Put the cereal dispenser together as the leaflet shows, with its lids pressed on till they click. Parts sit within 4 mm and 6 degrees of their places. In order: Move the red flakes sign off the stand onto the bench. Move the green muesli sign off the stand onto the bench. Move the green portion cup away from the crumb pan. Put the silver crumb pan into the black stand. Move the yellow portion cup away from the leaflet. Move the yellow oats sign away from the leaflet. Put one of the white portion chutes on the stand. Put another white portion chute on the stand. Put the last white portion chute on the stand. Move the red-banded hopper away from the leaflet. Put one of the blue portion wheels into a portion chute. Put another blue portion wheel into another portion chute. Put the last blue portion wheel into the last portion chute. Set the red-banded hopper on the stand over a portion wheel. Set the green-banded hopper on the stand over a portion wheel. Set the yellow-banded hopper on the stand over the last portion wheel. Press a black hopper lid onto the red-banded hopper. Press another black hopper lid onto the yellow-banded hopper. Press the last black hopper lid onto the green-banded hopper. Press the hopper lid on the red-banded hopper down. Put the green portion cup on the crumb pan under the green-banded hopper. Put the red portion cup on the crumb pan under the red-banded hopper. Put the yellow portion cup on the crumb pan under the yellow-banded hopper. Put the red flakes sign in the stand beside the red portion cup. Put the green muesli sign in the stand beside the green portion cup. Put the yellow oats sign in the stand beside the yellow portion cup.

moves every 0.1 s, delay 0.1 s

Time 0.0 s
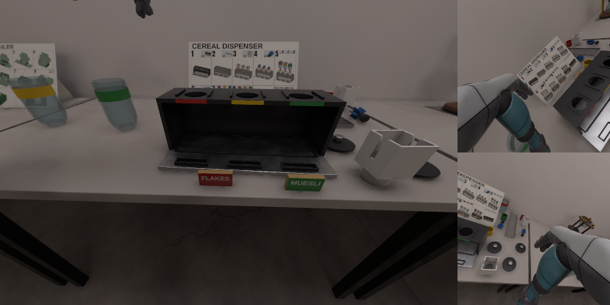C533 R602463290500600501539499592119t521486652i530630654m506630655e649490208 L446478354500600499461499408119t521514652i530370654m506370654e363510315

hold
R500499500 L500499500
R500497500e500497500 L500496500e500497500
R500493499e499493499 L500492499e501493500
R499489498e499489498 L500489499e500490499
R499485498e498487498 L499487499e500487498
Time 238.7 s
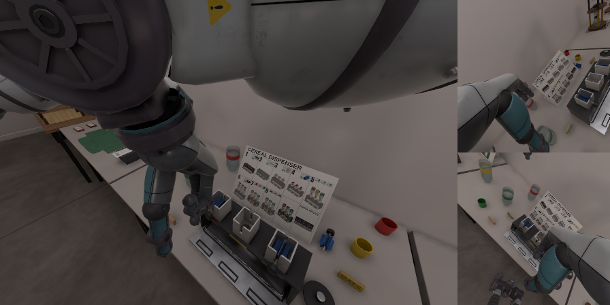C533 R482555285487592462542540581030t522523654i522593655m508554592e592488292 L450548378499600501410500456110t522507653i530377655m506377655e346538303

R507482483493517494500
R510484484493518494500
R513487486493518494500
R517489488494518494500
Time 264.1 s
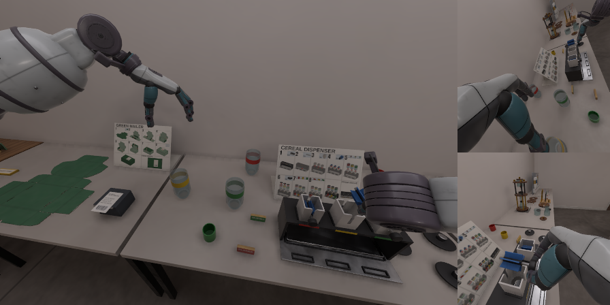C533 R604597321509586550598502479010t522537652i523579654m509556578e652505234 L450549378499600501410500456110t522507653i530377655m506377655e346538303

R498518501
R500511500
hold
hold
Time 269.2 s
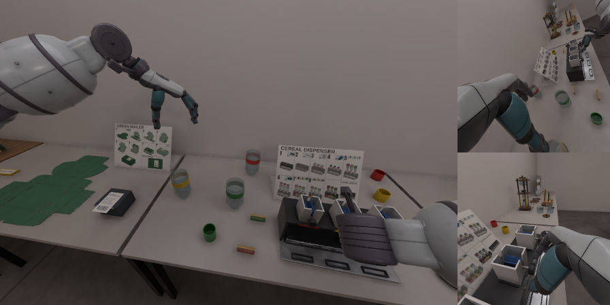C533 R604617321512584554598498481030t522523653i522593655m509554593e652522244 L454553382499600501410500457110t522507653i530377655m506377655e348538306

R514455485494498498500e507472463 L538526527500501500500
R527461481488496497500e509473451 L539527528500501500500
R533467481484494496500e509481449 L539526528501501500500
R534472483483493495500e510498453 L540526528501502500500
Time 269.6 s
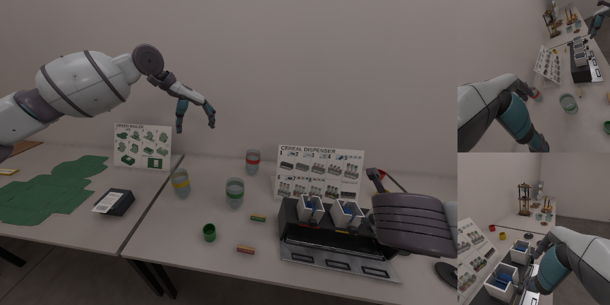C533 R611598313512589545599494486030t522523653i522593655m509554593e655510228 L470563393499600500409499458110t522507653i530377655m506377655e358540318

R534475485483494494500e508504462 L539526529
R533477486483494494500e504500469 L539527530500502499500
R533477487483493493500e505505470 L539527529
R533478486484493493500e505509471 L539527529501502499500
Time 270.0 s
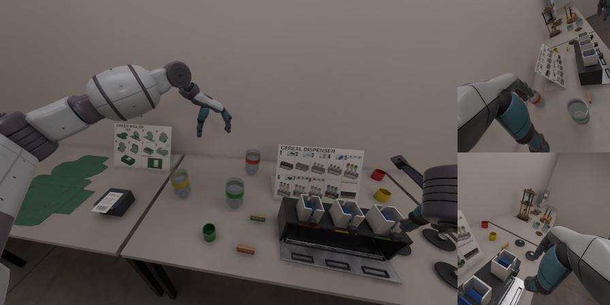C533 R625588306517596523599483499030t522523653i522593655m509554593e658509211 L486574405499600500408499461110t522507653i530377655m506377655e371543331

R532480485486495493500e505510474 L539526528
R529480486489496494500e504511477 L539524528501501500500
R523486489493497496500 L539528528501502500500
R517490492496498497500 L539527530
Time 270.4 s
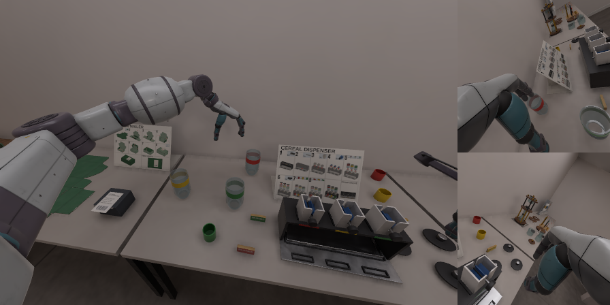C533 R638579299524597506596476510030t522523653i522593655m509554593e660514200 L502586417499600499407499463110t522507653i530377655m506377655e387547342

R509495496498499498500 L538528530501501500500e543509519
L538526529501501500500e544508517
L538527529501502499500e546510516
L538528528e548512514
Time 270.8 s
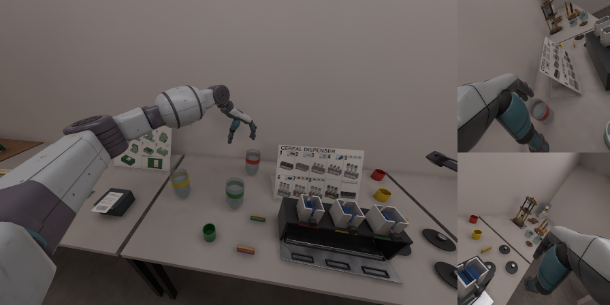C533 R642577297526597503596474512030t522523653i522593655m509554593e661515195 L521598431500600499406500466110t522507653i530377655m506377655e411553352

L537529528501501500500e549512511
L536528526e550511509
L529529521e542512505
L521527516e532511502
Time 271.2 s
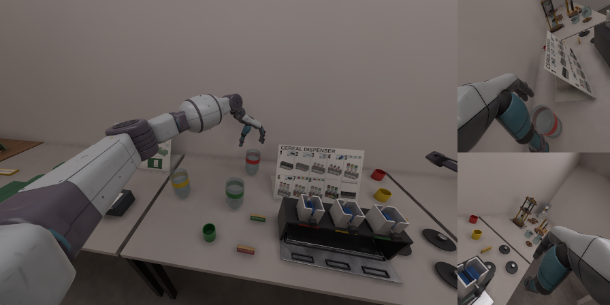C533 R642578297526597503596474512030t522523653i522593655m509554593e661515195 L534609440500600499406499467110t522507653i530377655m506377655e427557355

L510524509e517510500
L503520503e506510500
R499499500 L499511501e499506500
Le498502500
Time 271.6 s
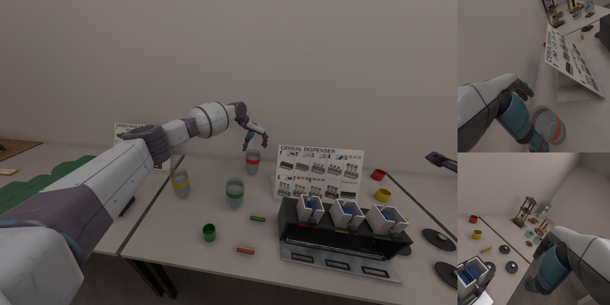C533 R642577297526597503596474512030t522523653i522593655m509554593e661515195 L538619443500600500406499467110t522507653i530377655m506377655e437561356

hold
hold
hold
hold
hold
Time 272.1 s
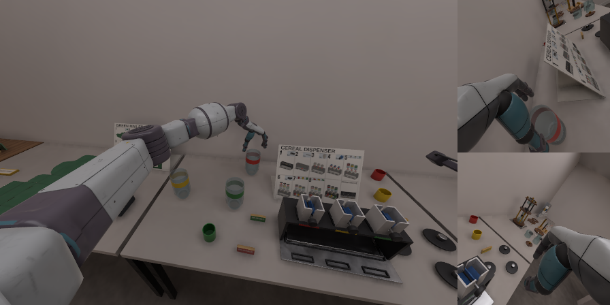C533 R641577297526597504596474512030t522523653i522593655m509554593e661515195 L538619444500600500406500467110t522507653i530377655m506377655e436561356

L499510499
L498521498
L498531498
L499531500
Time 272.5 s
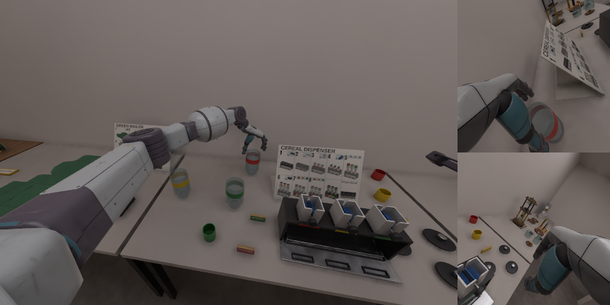C533 R642577297526597504596474512030t522523653i522593655m509554593e661515195 L537626443500600500406500467110t522507653i530377655m506377655e436565355

L500527500
L501519500e503507499
L501510500e502502499
Le501500500
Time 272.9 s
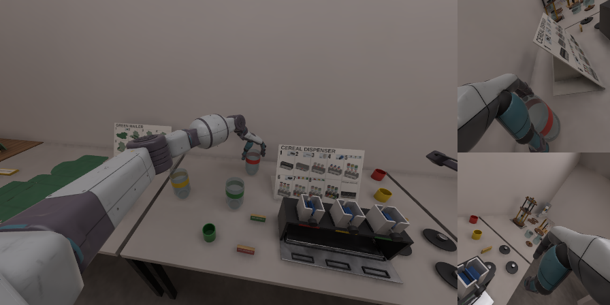C533 R641577297526597504596474512030t522523653i522593655m509554593e661515195 L537635443500600500406500467110t522507653i530377655m506377655e437569354

hold
hold
Lt500498500i500502500m500501500
L500500500t500495500i500505500m500504500
Lt500495500
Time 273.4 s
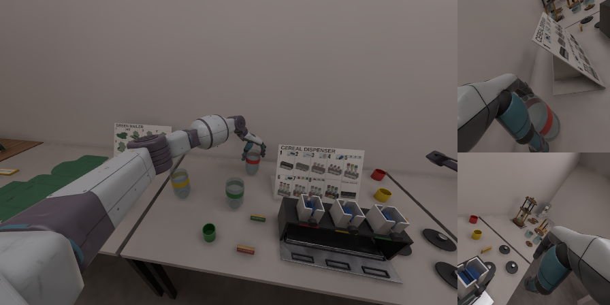C533 R641577297526597504596474512030t522523653i522593655m509554593e661515195 L537635443500600500406500467108t522506653i530378655m506377655e437569354

Lt500495500i500505500m500504500
Lt499495500i500505500m500505500
Lt499495500i500505500
Lt500495500i500505500m500505500
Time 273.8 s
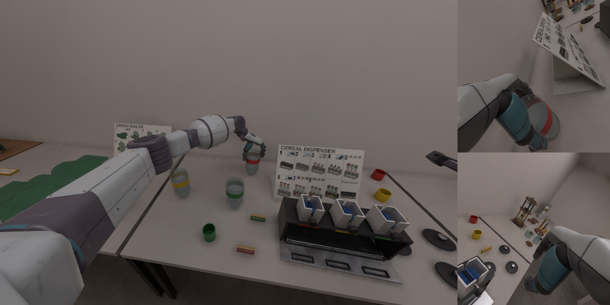C533 R641577297526597504596474512030t522523653i522593655m509554593e661515195 L537635443500600500406500467095t521499653i530385655m506383655e437569354

Lt500495500i500505500m500505500
Lt500496500i500505500m500505500
Lt500496500i500505500m500505500
Lt500501500i500499500m500505500
Lt500494500i500504500m500501499
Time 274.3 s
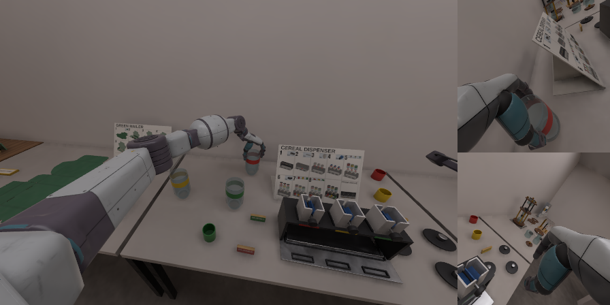C533 R641577297526597504596474512030t522523653i522593655m509554593e661515195 L537635443500600500406500467085t521494653i530390655m506389655e437569354

Lt500485500i499508500m500503499
Lt501478499i499513500m500505499
Lt501480500
Lt501480499i500514500m500508500
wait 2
L500489500t501480499
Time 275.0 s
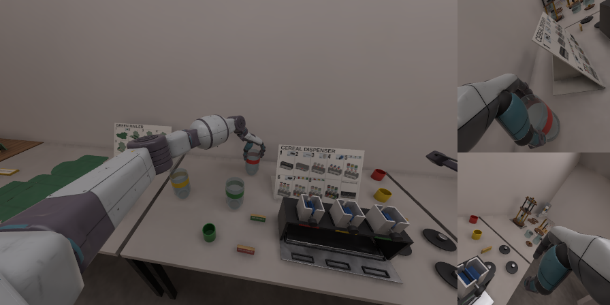C533 R641577297526597504596474512030t522523653i522593655m509554593e661515195 L537635443500600500406500467082t521492653i530391655m506390655e437569354

L500477498
L502464492500501500500
L505459483500502500500e487481502
L508456475500503500500e485479502
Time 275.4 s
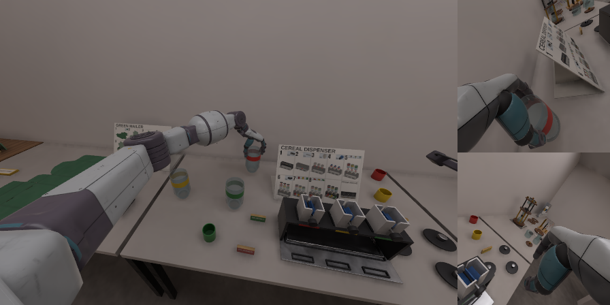C533 R641577297526597504596474512030t522523653i522593655m509554593e661515195 L538627442500600500406500467081t521492653i530392655m506390655e435566355

L511458469500505500500e486481501
L512461466499506500500e487484501
L513462465499506500500e490484501
L513464463499507500500e491485500
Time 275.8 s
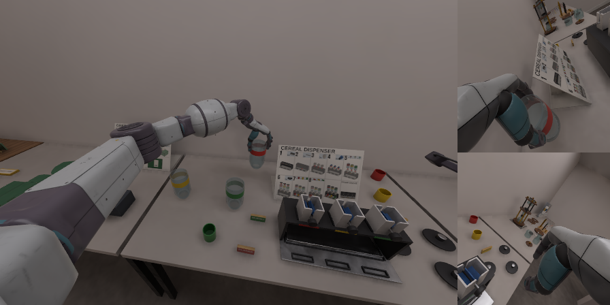C533 R642577297526597503596474512030t522523653i522593655m509554593e661515195 L543607428500600501403500474081t521492653i530392655m506390655e427556355

L514464461499507500500
L515468458499507500500
L515471457499508500500
L516473456499509500500
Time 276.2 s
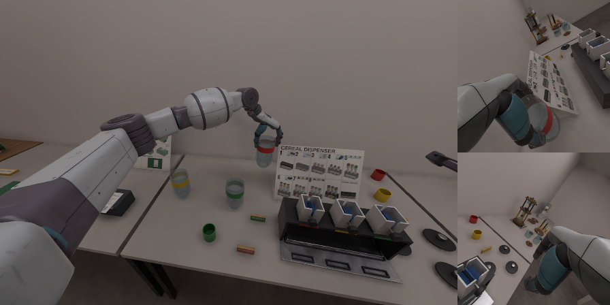C533 R642577297526597504596474512030t522523653i522593655m509554593e661515195 L549593411500600501401500484081t521492653i530392655m506390655e425551356

L517476455499509500500e502490501
L517479453499508500500e502489501
L517480453499508500500e504491501
L517482452499508500500e506493501
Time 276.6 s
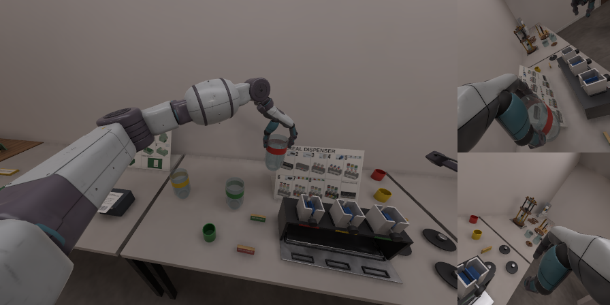C533 R642577297526597503596474512030t522523653i522593655m509554593e661515195 L555584395500600501400500495081t521492653i530392655m506390655e425547356

L518483452499508500500e507494501
L518485451499508500500e510494502
L518486451499508500500e512494502
L518486451500507500500e513493502
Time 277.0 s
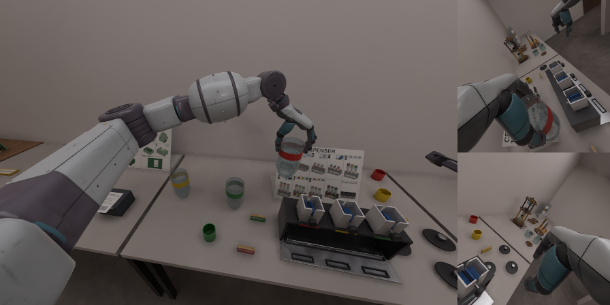C533 R642577297526597503596474512030t522523653i522593655m509554593e661515195 L562577374500600501400500506081t521492653i530392655m506390655e428544356

L518486451500506500500e515492502
L517489451499506500500e516493502
L517491453499505500500
L515496460499503500500
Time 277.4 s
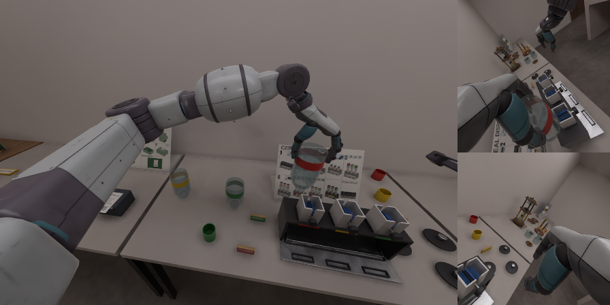C533 R641577297526597503596474512030t522523653i522593655m509554593e661515195 L570571353500600501401500516081t521492653i530392655m506390655e434541357

L512502468500502500500
L506509482
L502513493
L500511500499500499500
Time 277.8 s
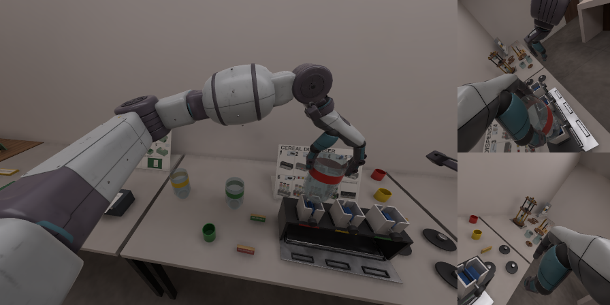C533 R641577297526597504596474512030t522523653i522593655m509554593e660515195 L575572340500600501402500519081t521492653i530392655m506390655e440540358

L499504501
R500500500
hold
hold
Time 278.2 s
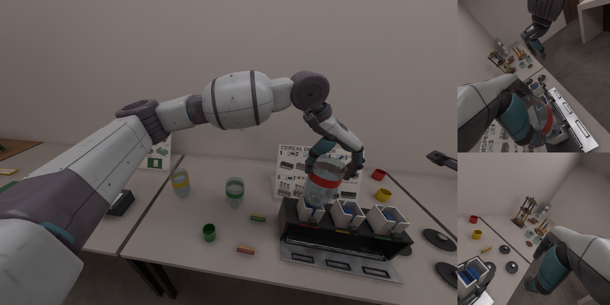C533 R641577297526597504596474512030t522523653i522593655m509554593e661515195 L575575340501600500402501519081t521492653i530392655m506390655e439543357

hold
hold
L502505501
L503509501501500501500
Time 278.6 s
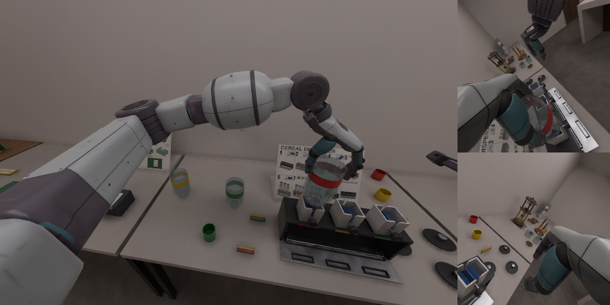C533 R642577297526597504596474512030t522523653i522593655m509554593e661515195 L575575340501600500402501519081t521492653i530392655m506390655e439543358

L502509501
L501505501
L500505501e498499500
L499505500
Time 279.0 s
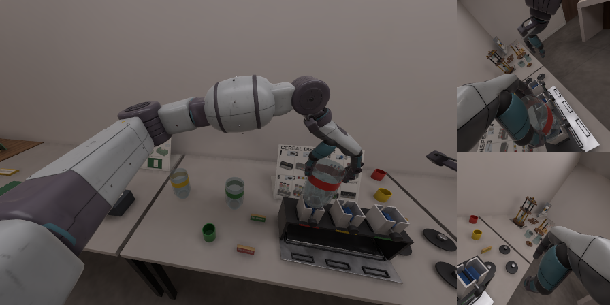C533 R641577297526597504596474512030t522523653i522593655m509554593e661515195 L576579340500600501402500519081t521492653i530392655m506390655e440544358

L499505500
L500506500
L500506500
L500505500
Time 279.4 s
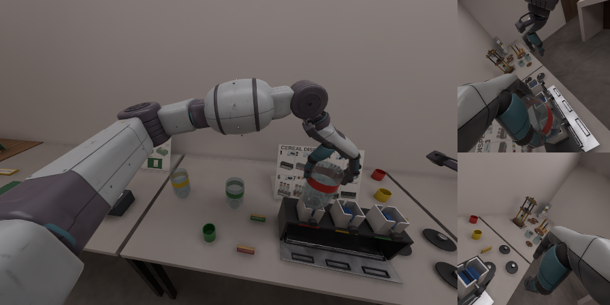C533 R641577297526597504596474512030t522523653i522593655m509554593e661515195 L575581340500600501402500519081t521492653i530392655m506390655e440544358

hold
hold
L500500499
hold
hold
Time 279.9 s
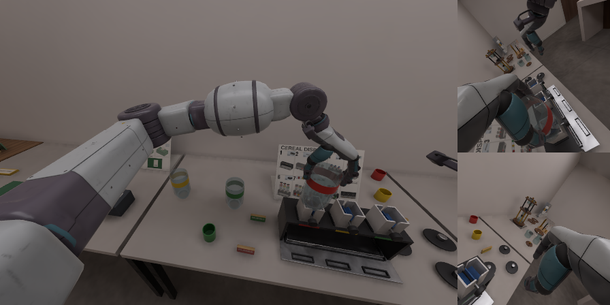C533 R642577297526597504596474512030t522523653i522593655m509554593e661515195 L575582340500600501402500519081t521492653i530392655m506390655e440545357

hold
Lt500490500i500507500m500504500
Lt501500500i500501500m500501500
Lt500501500i500499500m500499500
hold
Lt500500501i500499500m500499500
Lt500501500i500499500m500498500
Lt500504500i500495500m500494500
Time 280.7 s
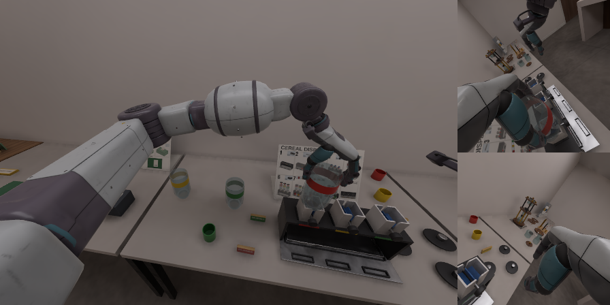C533 R641577297526597504596474512030t522523653i522593655m509554593e661515195 L575582340500600501402500519086t521495654i530390655m505388655e440545357

Lt500508500i500491500m500492500
Lt500510500i500490500m500490500
Lt500508500i500492500
Lm500497500
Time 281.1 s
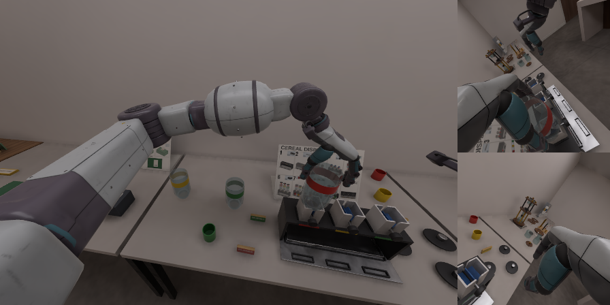C533 R641577297526597504596474512030t522523653i522593655m509554593e661515195 L575582340500600501402500519105t521504653i530380655m505379655e439545357

hold
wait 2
R505494494500498500500 L500490500
R511486488500496500500e502515472 L498478501
R517478480500492500500e502528455 L493467503
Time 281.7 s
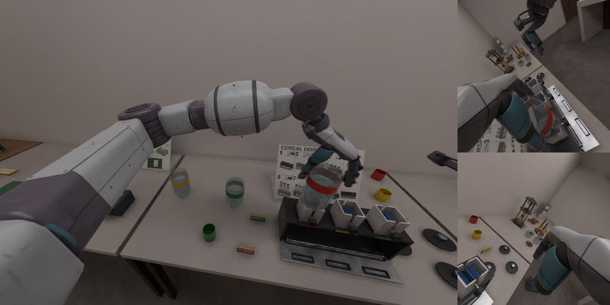C533 R643575295526597504595474514030t522523653i522593655m509554593e661518189 L575579340500600501402500519110t521507653i530377655m505377655e440543357

R522473474500489500500e500538443 L485464507
R525470470501486501500e494543435 L471473515500499500500
R526468470501484500500e489543434 L459486522500498500500
R526468471501484500500 L453497526499497500500
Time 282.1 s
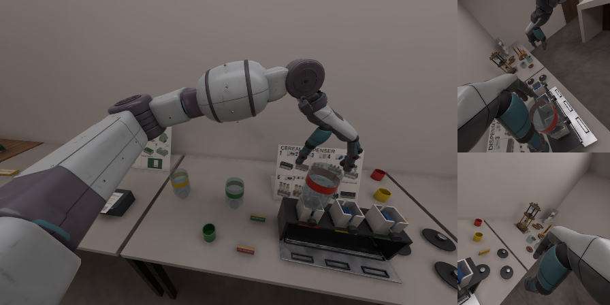C533 R651566287525597507593474527030t522523653i522593655m509554593e660531172 L569568344500600502402500519110t521507653i530377655m505377655e434539357

R524469473500485500500 L453501527499497501500
R522473477500488500500 L454505528499497501500e457504490
R520478480501491500500e488517473 L455510527499496501500e457504488
R515483485501494500500 L456515525500496501500e458508487
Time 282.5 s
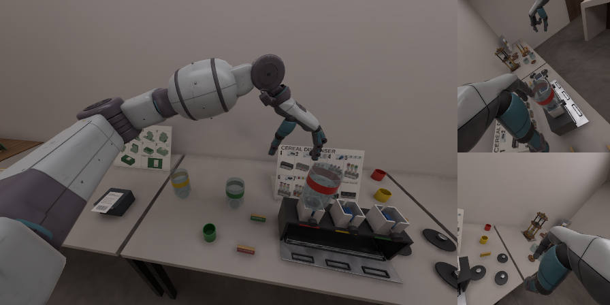C533 R662552275522597513584474548030t522523653i522593655m509554593e653547148 L547568356500600501401500514110t521507653i530377655m505377655e410542352

R510488489500497500500 L457519524500496500500e461511486
R504493495 L459524524500496500500e463512485
L461529523499496501500e466512484
L466535520499496501500e470513485
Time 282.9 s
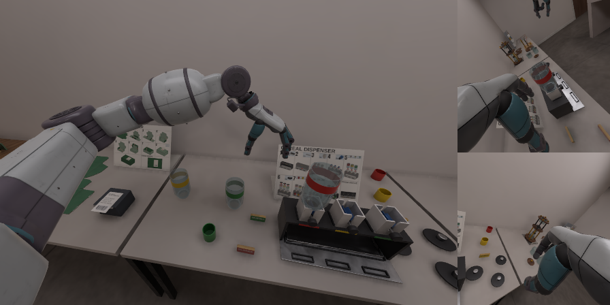C533 R666547271522597514582474551030t522523653i522593655m509554593e652548145 L531575365501600501400501508110t521507653i530377655m505377655e398545348

R501501500 L470539518500496500500e473514485
L472544516500497500500e477516486
L474543515500497500500e479514486
L476545514500497500500e482514487
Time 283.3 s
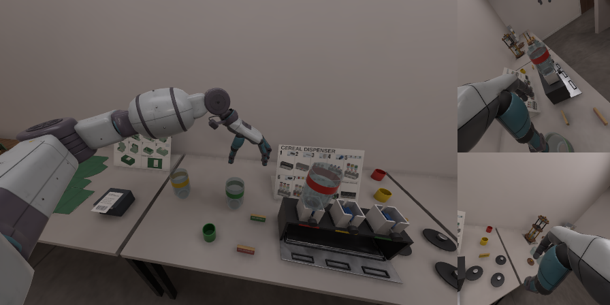C533 R666547271522597514582474551030t522523653i522593655m509554593e652548145 L516594374500600500400500503110t521507653i530377655m505377655e384553340

L479543513500497500500e485513489
R500500501500499500500 L484540510e489512491
L489535506
L495526503
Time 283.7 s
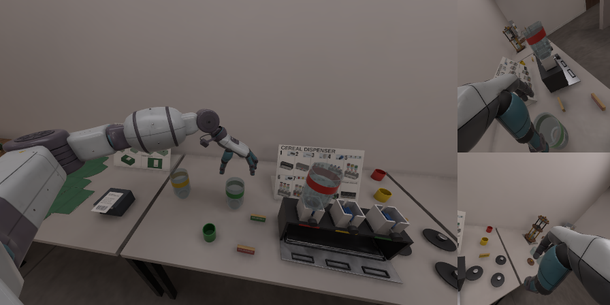C533 R666547271522597514582474552030t522523653i522593655m509554593e652548145 L508611378500600499400500499110t521507653i530377655m505377655e379558335

L498521501
L500511500
hold
hold
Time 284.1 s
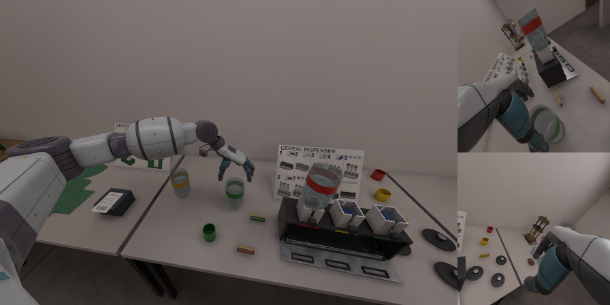C533 R666548271522597514582474552030t522523653i522593655m509554593e652549145 L507619379500600500400500499110t521507653i530377655m505377655e379561335

hold
hold
L500510500
L500521501
L500530500
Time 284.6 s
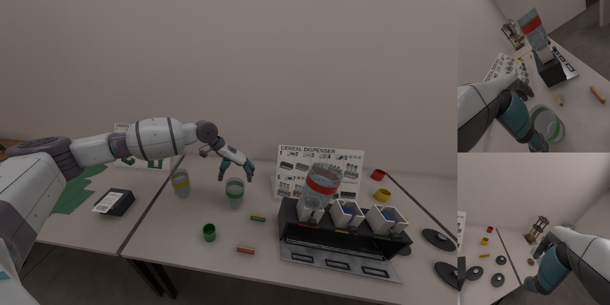C533 R666548271522597514582474552030t522523653i522593655m509554593e652549145 L507620379500600500400500499110t521507653i530377655m505377655e379561335

R500500500 L500531500e502508500
L500527500
L500519501
L500510500
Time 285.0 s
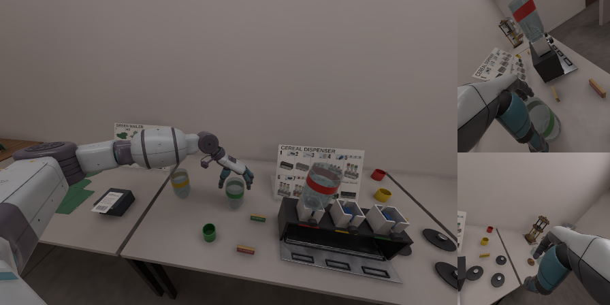C533 R666547271522597514582474552030t522523653i522593655m509554593e652549145 L507633379500600499400500499110t521507653i530377655m505377655e380565335

hold
hold
Lt500499500i499502500m500501500
Lt500496500i499505500m500504500
Lt500496500i500505500
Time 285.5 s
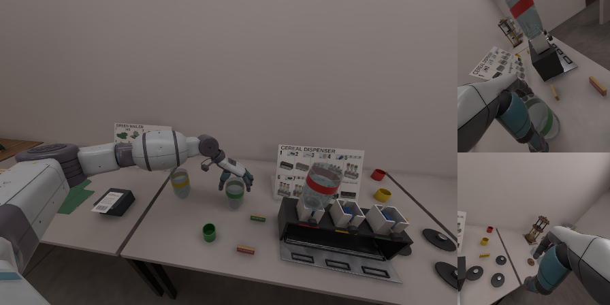C533 R666547271522597514582474552030t522523653i522593655m509554593e652549145 L507634379500600500400500499108t521506653i530378655m505378655e380566335

Lt500496500i500504500m500504500
Lt500496500i500504500m500505500
Lt500496500i500504500
Lt500496500i500504500m500505500
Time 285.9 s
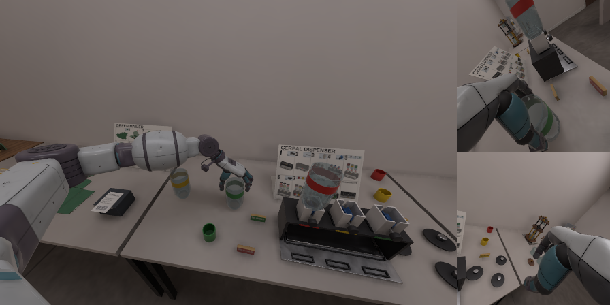C533 R666547271522597514582474552030t522523653i522593655m509554593e652549145 L507634379500600500400500499096t522500654i530384655m505384655e380566335

Lt500497500i500504500m500505500
Lt500497500i500505500m500505500
Lt500497500i500505500m500505500
Lt500497500i500505500m500505500
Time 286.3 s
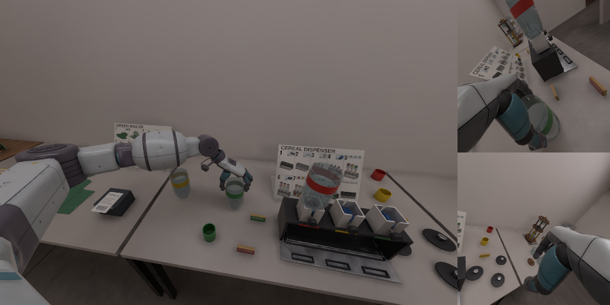C533 R666547271522597514582474552030t522523653i522593655m509554593e652549145 L507634379500600500400500499087t522496654i530390655m506389655e380566335

Lt500502500i500505500m501500500
Lt500495500i500503500m500501499
Lt500486500i500506500m500503499
Lt501478500i500510500m500506499
Lt500481500i500511500
L500500500t501480500i500513500m500509500
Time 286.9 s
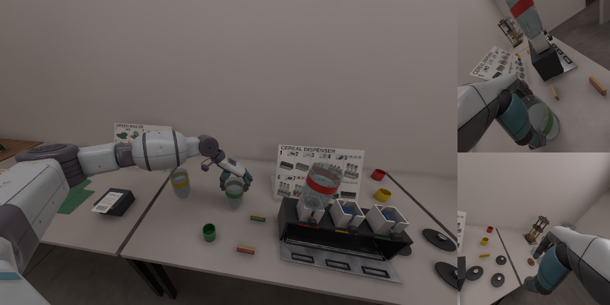C533 R666547271522597514582474552030t522523653i522593655m509554593e652549145 L507634379500600500400500499082t522494654i530393655m506391655e380566335

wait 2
L500489500
L502476500
L514466502
L529465504
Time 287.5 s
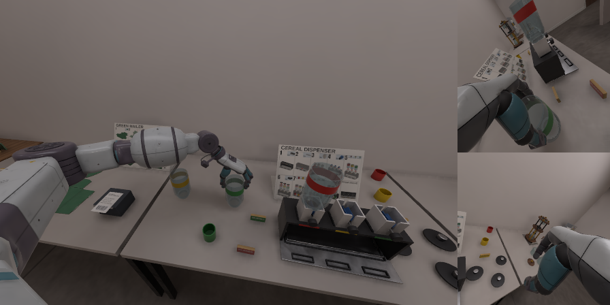C533 R666547271522597514582474552030t522523653i522593655m509554593e652549145 L509626379501600500400501499082t522494654i530393655m506391655e381564336

L542469505500501500500e534492522
L549474507e541492524
L552478507500502500500e546495524
L553480506500502500500e550496523
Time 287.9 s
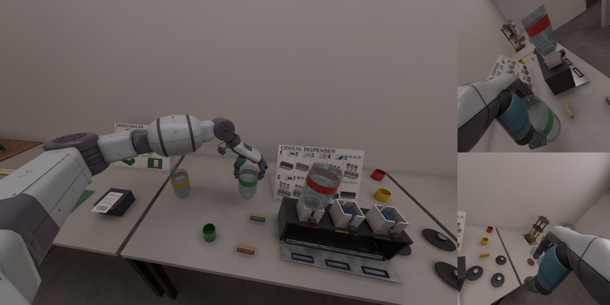C533 R666548271522597514582474552030t522523653i522593655m509554593e652549145 L526616381500600500400500500082t522494654i530393655m506391655e392562343

L553480504501502500500e549495520
L553479503501502500500e549494517
L553480500e549494515
L553480497500502499500e548492513
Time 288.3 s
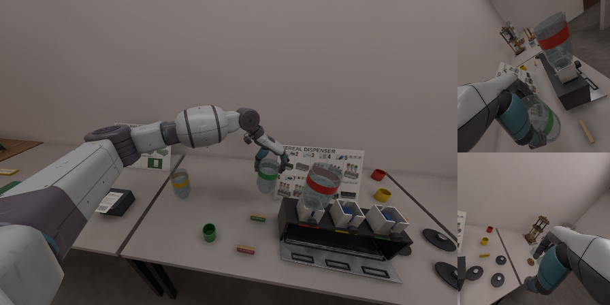C533 R666547271522597514582474552030t522523653i522593655m509554593e652549145 L551607383500600499400500504082t522494654i530393655m506391655e419559353

L552480494e548491510
L551478492501502500500e548489508
L551477488501503500500e546489505
L550479484501503499500t499480499e546489504
